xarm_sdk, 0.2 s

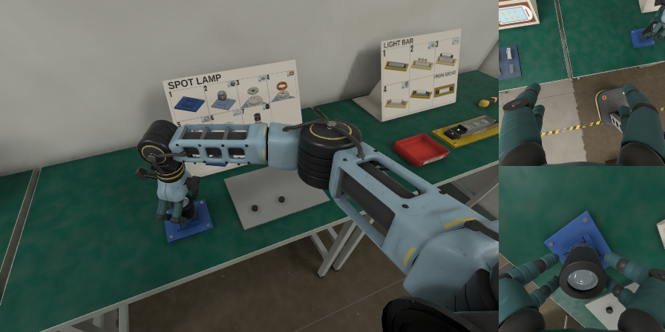R 514 -10 62, 0 0 -100, 81 -58 0, 56, tips 19 -36 119, 19 36 119, -19 36 119, -19 -37 119. L 301 393 321, 40 -12 -91, -23 -97 3, 112, tips 19 66 131, 19 -66 131, -19 -66 131, -19 66 131. Base. Head -23 46. Camera 127 -29 581, 64 -27 -72, -39 -92 0
right.set_servo_cartesian([514.5, -10.2, 61.6, -179.9, 0.1, 54.5])
right.set_gripper_position(428)
right.move_thumb(18.6, -36.4, 118.8)
right.move_index(18.6, 36.1, 119.0)
right.move_middle(-18.6, 36.1, 119.3)
right.move_ring(-18.6, -36.6, 119.1)
left.set_servo_cartesian([301.5, 393.0, 321.3, 178.1, -24.6, -12.3])
left.set_gripper_position(850)
left.move_thumb(18.6, 66.1, 131.0)
left.move_index(18.6, -66.1, 131.0)
left.move_middle(-18.6, -66.1, 131.0)
left.move_ring(-18.6, 66.2, 131.0)
base.move(0.0, 0.0, 0.0)
head.move(-22.9, 46.0)

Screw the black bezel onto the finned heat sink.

right.set_servo_cartesian([514.7, -11.2, 61.5, -179.9, -0.1, 90.0])
right.set_gripper_position(429)
right.move_index(18.6, 36.4, 119.1)
right.move_middle(-18.6, 36.0, 119.4)
right.move_ring(-18.6, -36.5, 119.2)
left.set_servo_cartesian([301.6, 392.9, 321.3, 178.1, -24.6, -12.3])
base.move(0.0, -0.2, 0.0)
